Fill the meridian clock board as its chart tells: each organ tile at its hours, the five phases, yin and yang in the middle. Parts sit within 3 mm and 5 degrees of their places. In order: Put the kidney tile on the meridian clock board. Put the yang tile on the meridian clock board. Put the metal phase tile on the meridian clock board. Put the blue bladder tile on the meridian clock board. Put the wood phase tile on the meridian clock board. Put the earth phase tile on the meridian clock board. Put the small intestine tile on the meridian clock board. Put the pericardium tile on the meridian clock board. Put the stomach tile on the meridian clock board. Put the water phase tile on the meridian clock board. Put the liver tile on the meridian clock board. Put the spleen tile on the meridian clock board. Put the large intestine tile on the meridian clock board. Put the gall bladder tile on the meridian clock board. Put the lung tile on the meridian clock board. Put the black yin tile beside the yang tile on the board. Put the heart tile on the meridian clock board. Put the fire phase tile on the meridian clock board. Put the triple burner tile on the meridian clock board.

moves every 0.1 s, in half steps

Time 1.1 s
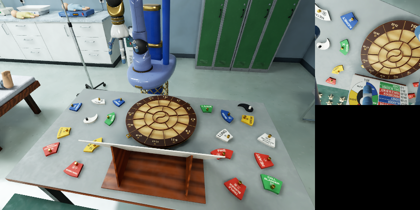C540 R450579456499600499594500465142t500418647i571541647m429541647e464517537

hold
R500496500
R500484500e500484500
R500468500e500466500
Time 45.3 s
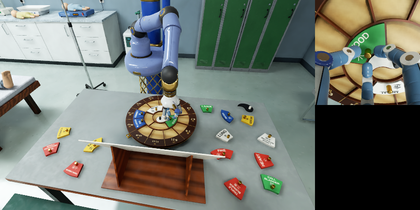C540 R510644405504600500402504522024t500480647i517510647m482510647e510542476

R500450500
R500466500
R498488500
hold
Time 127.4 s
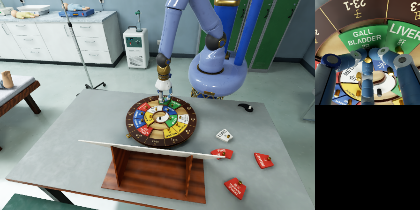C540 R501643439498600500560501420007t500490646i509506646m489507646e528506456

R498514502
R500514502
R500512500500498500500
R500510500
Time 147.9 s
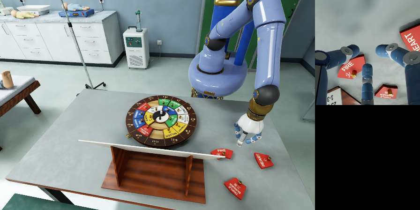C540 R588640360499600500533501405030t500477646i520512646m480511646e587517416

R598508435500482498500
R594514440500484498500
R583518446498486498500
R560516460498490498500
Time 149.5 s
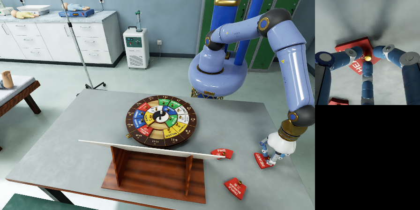C540 R611650345500600500545500411018t500484646i515509646m486508647e598535406

R500500500t500504500i496498500m504497500
Rt500504500i496498500m504497500
Rt500504500i496498500m504497500
Rt500504500i496498500m505498500
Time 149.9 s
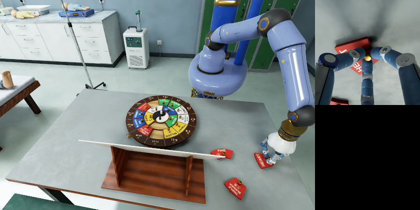C540 R611650345500600500545500411010t500488647i512507647m489506647e598535406

R500496500t500501499i499499499m502499498
R500484500t500504498i495497497m506497496
R496470501t500507496i491494494m510494493e504482511
R485456507500496500500t500508496i489494494m511494494
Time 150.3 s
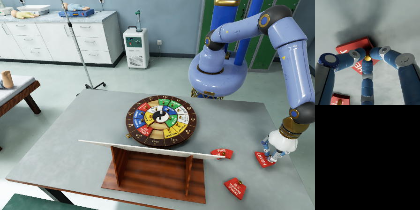C540 R610645345500600499546499411007t500489646i511506646m490505646e598533407

R468448512500488500500
R439456522500478500500
R414472530502470500500
R397486536502464500500
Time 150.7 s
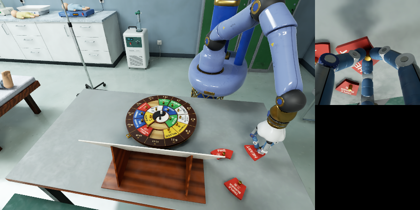C540 R596637350500600499561499421007t500489646i511506646m491505646e590523412

R385494538500460502500
R383498540500460502500
R384498542502460500500
R381498541502460500500
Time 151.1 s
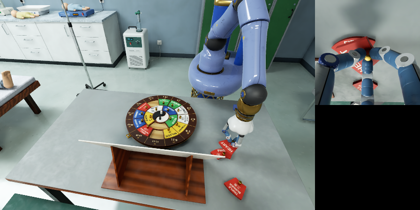C540 R570637359500600500582500443007t500489646i511506646m491505646e574516415

R381500541500460500500
R383500540500458500500
R384500542500458500500
R381498541500460500500e433496525
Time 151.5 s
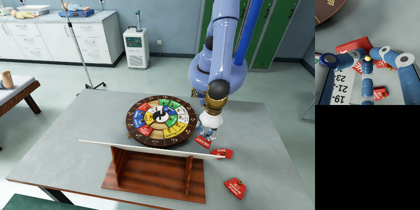C540 R544637368501600499596499471007t500489646i511506646m491505646e557514420

R381498541500460502500e436500526
R383500540500460502500e430504529
R383500540500460500500e429508532
R383498540500458500500m509494495
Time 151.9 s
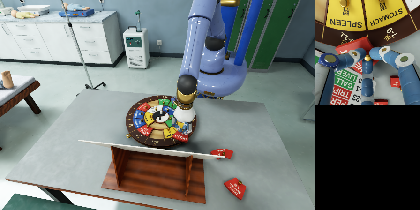C540 R519637376500600500600500500007t500489646i511506646m491505646e541514426

R385498540500458500500
R391500537500462500500
R405502534500468500500
R431510525500476502500
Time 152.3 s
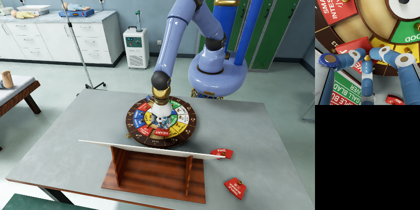C540 R497637384501600501596499527007t500489646i511506646m490505646e527518434

R456518514498484502500
R479526506
R493526503
R500516502
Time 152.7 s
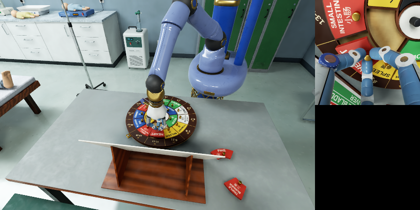C540 R493643386500600500595500532007t500489646i511506646m490505646e523522434

hold
R500500500
hold
hold
R498502502494504503500
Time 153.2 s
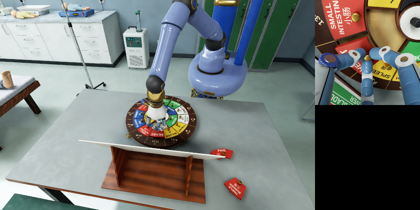C540 R492643386499600499595501531007t500489646i511506646m490505646e523522434

R496504503491508506500
R498504502493508505500
R500504500
R500508502
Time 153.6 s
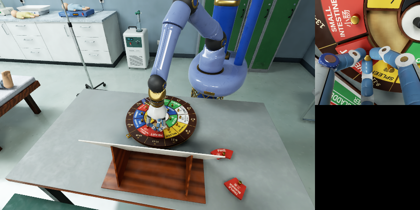C540 R492644386496600495596505527007t500489646i511506646m490505646e523521435

R500510502
R500512500
R500510500
R500506500
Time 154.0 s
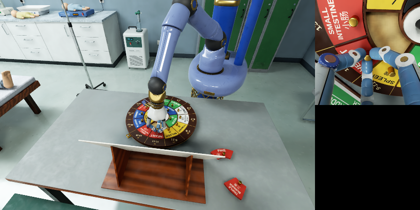C540 R492647386497600495596505527007t500489646i511506646m490505646e523523434

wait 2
R500500500t500506497i493496496m507496496
R500502500t500502499i497499499m502499499
Rt500499500i501500500m499500500
Rt500499500i501501500m499501500
R500498500t500498500i502501500m498501500
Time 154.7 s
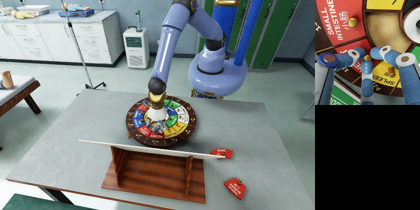C540 R492647386496600495596505527010t500487646i512507646m489506647e522523434

R500492500t500498500i502501500m498501500
R500482500t500494500i505503500m495503500
R502474500t500491500i507504500m492505500
R513472493i505503500
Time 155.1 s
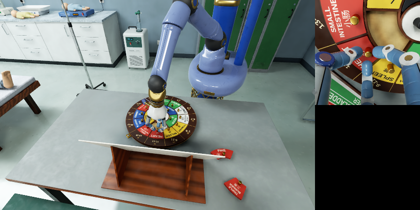C540 R492644386496600495596505527021t500481646i517509646m484508646e523521435

R530478486
R556486473502502500500
R578490463502504498500i501501500
R595494454502506498500
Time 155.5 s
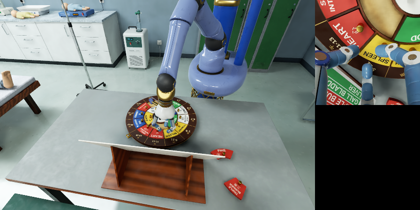C540 R501640382497600496596504526029t500477646i519511646m480511646e530518432

R605498452504506497500e559492456
R608500449504506497500
R608500449
R607500451502504498500
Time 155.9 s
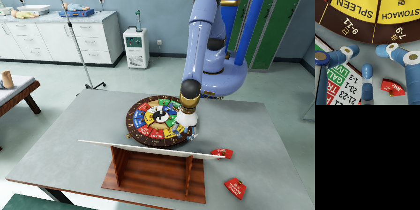C540 R526640370498600498598502522030t500477646i520512646m480511646e543517423

R608500449502506498500
R608504449502506498500
R607508449502506498500
R599514453
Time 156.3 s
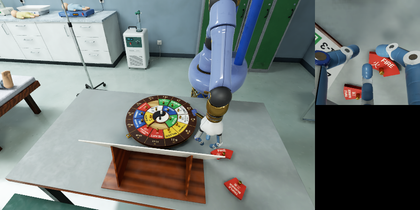C540 R547640360499600499598501518030t500477646i520512646m480511646e554519415

R588518457502504500500
R565516469
R541510482500502498500
R521504492
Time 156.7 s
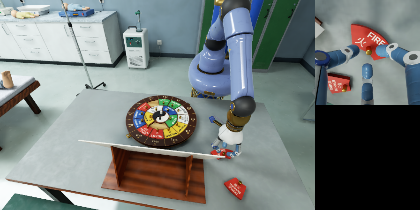C540 R565644352500600500599500515030t500477646i520512646m480511646e562524410

hold
hold
R498500500
R498502500t500502500i499499500m502499500
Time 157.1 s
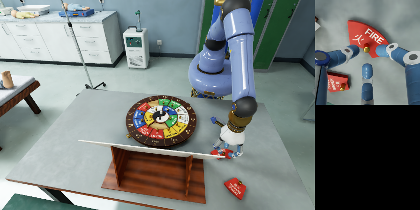C540 R566644352500600500599500515030t500477646i520512646m480511646e562525409

R496512501t500504500i497498500m504498500
R494524501t500504500m504498500
R496526501t500504500i497498500m504498500
R498520500t500504500i497498500m504498500
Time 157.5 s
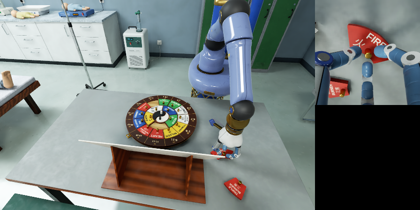C540 R565648352500600500599500515022t500482646i517510646m484509647e562527408

R500510500t500504500i497498500m504498500
Rt500504500i496498500m504498500
R500500500t500504500i496498500m504498500
Rt500504500i496498500m504497500
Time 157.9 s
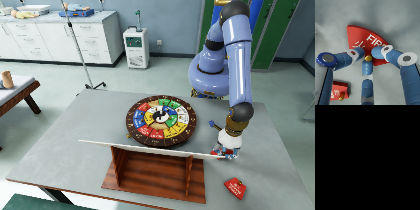C540 R565650352500600500599500515012t500487646i513508646m488507647e562528407

Rt500504500i496498500m505497500
Ri501500500m501500499
R500496500t500502499i496498498m505498497
R500484500t500505496i491495495m509495494
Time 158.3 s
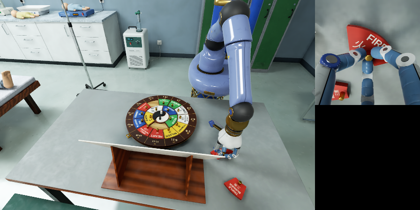C540 R565650352500600500599500515009t500489647i513507647m490506647e562528407

R498468502500502500500t500507495i488493493m512493493
R493456505500510500500m511494494
R484450511500522500500t500507497
R471460520500540500500
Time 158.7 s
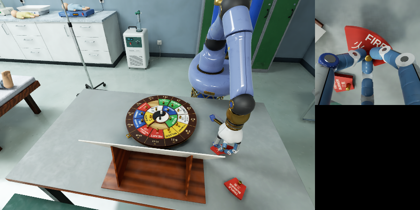C540 R563641353500600500600500507007t500489645i511506646m491505646e562522412

R458472528500556502500e506472523
R449486534502570502500e506478519
R446494537502576500500e499484514
R442498537500578500500
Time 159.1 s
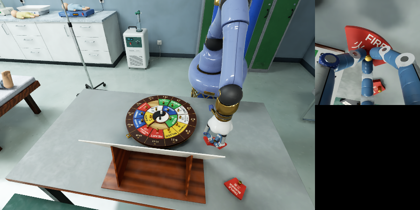C540 R553637360500600500591500459007t500489646i511506646m491505646e562517416

R440500540500578500500
R442500539502578502500
R442500539502578502500
R442500539500580502500
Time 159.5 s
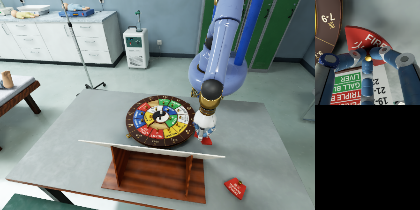C540 R540637368500600500553500415007t500489646i511506646m491505646e560514419

R442500539500580500500
R442498539500578500500
R442498539500578502500
R442500539502578502500
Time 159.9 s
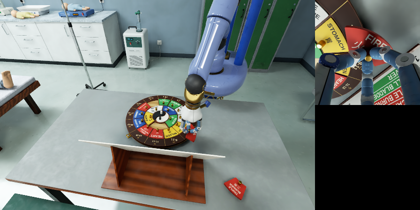C540 R528637377499600499495499400007t500489646i511506646m491505646e558513420

R442500539502578500500
R442500539500578500500
R442498539500578502500e493504497
R442498539500578502500e493508495
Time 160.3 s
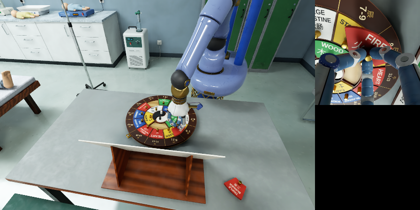C540 R515637385500600500440500420007t500489646i511506646m491505646e556514420

R444500537500578502500e489510496
R442500539500578502500e485510495
R442500539498576502500e484512493
R447500534498572500500
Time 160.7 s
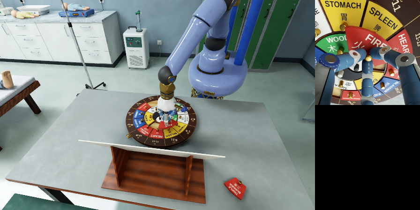C540 R502637393499600500406499466007t500489646i511506646m491505646e553516419

R453502531500564500500
R466508523500548502500
R479518516500530502500
R489524508500514500500
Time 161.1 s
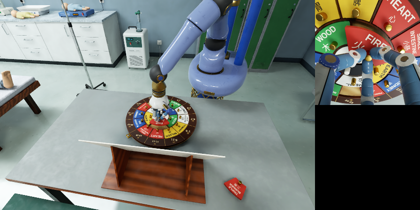C540 R495639399499600500400499503007t500489646i511506646m491505646e549519418

R496526503
R500516500
R502504500
hold
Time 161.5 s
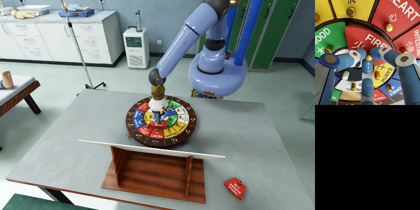C540 R494643399499600500400499505007t500489646i511506646m491505646e547521416

hold
R500504500496506501500i489495494m509495495
R502508500492510500500
R502510500494508499500
